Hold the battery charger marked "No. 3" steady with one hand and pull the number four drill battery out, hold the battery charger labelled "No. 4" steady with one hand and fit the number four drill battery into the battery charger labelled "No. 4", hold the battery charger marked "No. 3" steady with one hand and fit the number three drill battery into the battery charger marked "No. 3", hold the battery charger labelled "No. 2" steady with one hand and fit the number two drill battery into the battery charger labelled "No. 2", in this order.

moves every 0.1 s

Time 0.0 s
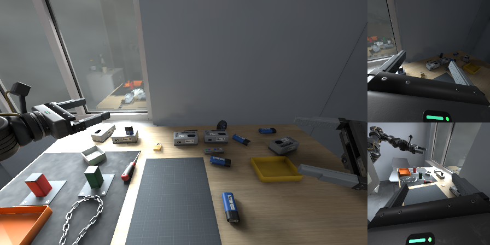C530 R553550312409508540535465587110e644586245 L427551357552507585584513447110e344533257 E517530

hold
hold
L499502503499500499500
L498505508498499498500e497510507
L498509513496499496500e496517513
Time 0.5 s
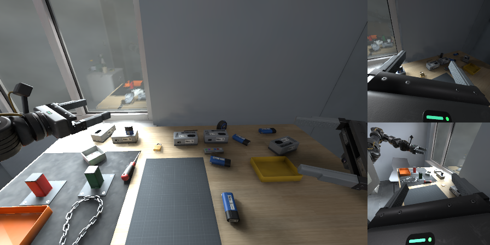C530 R553550312409508540535465587110e644586245 L427552359552507585585510448110e344534258 E517530

L498513518494499494500e496523518
L499517523492499493500e496526523
L501521528490498492500e497533530
L504524532488498491500e500536536
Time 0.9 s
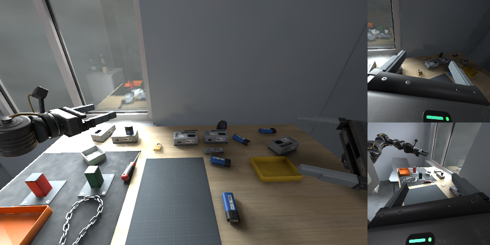C530 R553550312409508540535465587110e644586245 L427559368551512585586496449110e342544267 E517530

L509527534486498490500e505539543
L515529536485499490500
L523530536484500490500
L530530535483500491500
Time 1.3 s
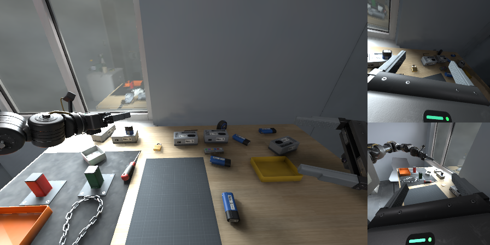C530 R553550312409508540535465587110e644586245 L434571383553522582584473453110e346559285 E517530

L536528533482500492500e527531557
L543526530481500493500e535524559
L548523525481501494500
L552521519481501496500
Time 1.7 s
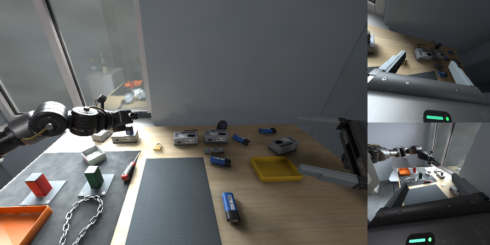C530 R553550312409508540535465587110e644586245 L451581394557537573580454461110e359570308 E517530

L552516514482501498500
L552512509483502500500
L549510504485502501500
L545507500486501502500
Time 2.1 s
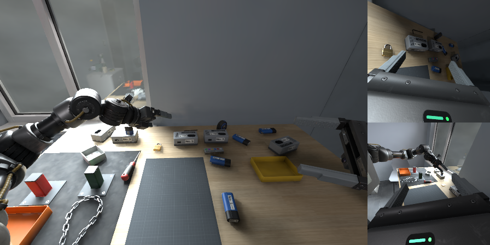C530 R553550312409508540535465587110e644586245 L471586397559552561579446471110e377572327 E517530

L540504497488500503500
L535502496490500503500
L528501495492501503500e533494518
L521501495494501502500
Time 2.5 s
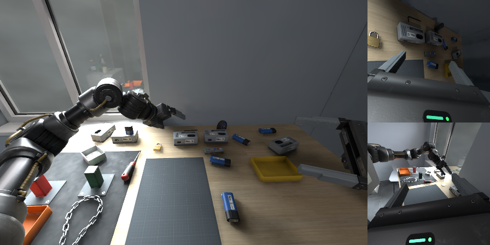C530 R553550312409508540535465587110e644586245 L484587396557562553581445477110e393568336 E517530

L514500496496500502500
L507500498
hold
hold
hold
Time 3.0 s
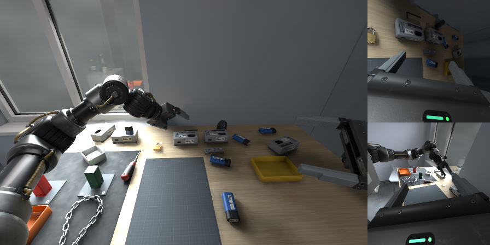C530 R553550312409508540535465587110e644586245 L487587395556564552581446479110e397567339 E517530

B500500504
B500500511
B500500522
L498500500 B500500532
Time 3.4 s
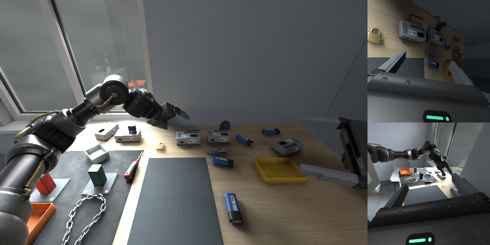C530 R553550312409508540535465587110e644586245 L487587395556564552582446479110e397567339 E517530

B500500542
R498500501 B500500549
L499499500 B500500558
B500500564
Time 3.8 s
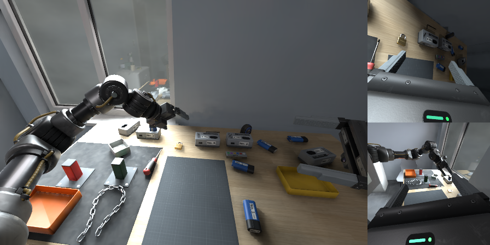C530 R553550313409508540535465587110e644586246 L487587395556564552581446479110e397567338 E517530

R499499500 L498500500 B500500571
B500500575
B500500580
B500500581
